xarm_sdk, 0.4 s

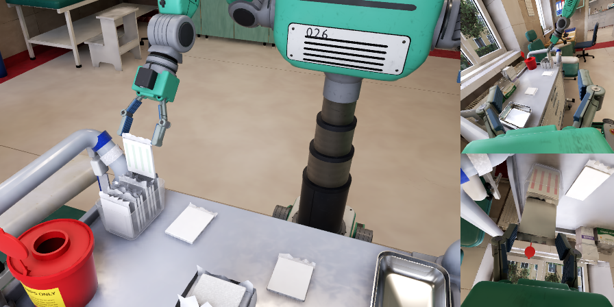R 581 -305 1035, 64 -3 -76, 5 100 0, 68. L 391 270 1157, 45 -89 -7, -89 -44 -7, 116. Base. Camera 1132 122 1443, -77 -32 -55, -39 92 0
right.set_servo_cartesian([581.5, -304.7, 1035.2, -180.0, 40.1, 177.0])
right.set_gripper_position(496)
left.set_servo_cartesian([391.5, 270.1, 1157.2, -134.8, -84.3, -108.6])
left.set_gripper_position(850)
base.move(0.0, 0.0, 0.0)

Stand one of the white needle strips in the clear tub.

right.set_servo_cartesian([581.3, -304.9, 997.1, -180.0, 40.1, 177.0])
right.set_gripper_position(425)
left.set_servo_cartesian([391.3, 270.0, 1157.2, -135.3, -84.2, -108.1])
